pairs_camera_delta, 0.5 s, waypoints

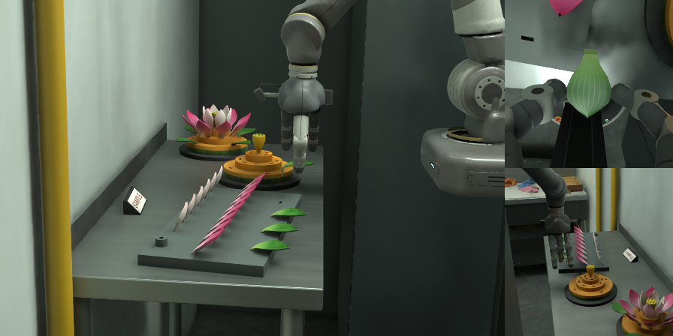R 101 -22 1824, -3 97 25, 5 -25 97, 44, tips 0 -35 176, 30 111 168, 0 33 178, -30 111 168. Base. Camera 527, 2 -97 -25

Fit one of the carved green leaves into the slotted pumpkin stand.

position x=+9 y=-48 z=+139 rotation rx=+1.0 ry=-16.3 rz=-6.3 grip=-15 thumb thumb_x=+0 thumb_y=+3 thumb_z=-1 index index_x=+0 index_y=+0 index_z=+0 middle middle_x=+0 middle_y=-4 middle_z=-1 ring ring_x=+0 ring_y=+0 ring_z=+0 | base forward=+0 left=+0 turn_left=-0.1
